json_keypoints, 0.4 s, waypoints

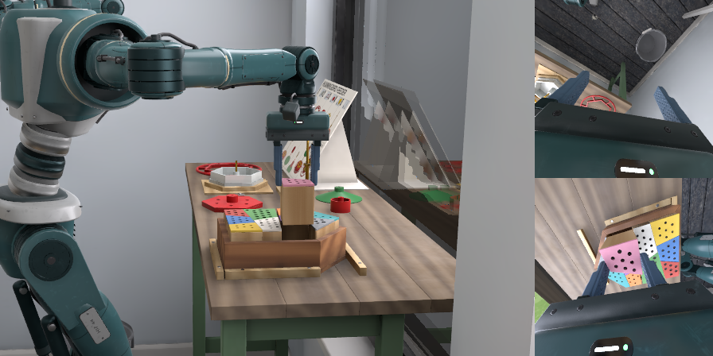R 310 -477 1009, 0 -1 -100, -90 44 -1, 53. L 305 484 1105, 0 0 -100, 0 100 0, 110. Base. Camera -463 -1706 1305, 49 85 -20, 87 -50 1
{"right": {"points": [310.2, -475.6, 1129.3, 343.2, -492.7, 1009.5, 277.8, -460.4, 1009.1]}, "left": {"points": [305.1, 483.6, 1225.0, 305.1, 548.6, 1105.1, 305.1, 418.6, 1105.0]}, "base": [0.0, 0.0, 0.000]}

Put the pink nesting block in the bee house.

{"right": {"points": [312.4, -476.7, 1120.4, 338.1, -488.8, 1000.3, 286.1, -463.7, 1000.5]}, "left": {"points": [305.1, 483.6, 1225.0, 305.1, 548.7, 1105.0, 305.1, 418.7, 1105.0]}, "base": [-0.1, -0.2, 0.000]}
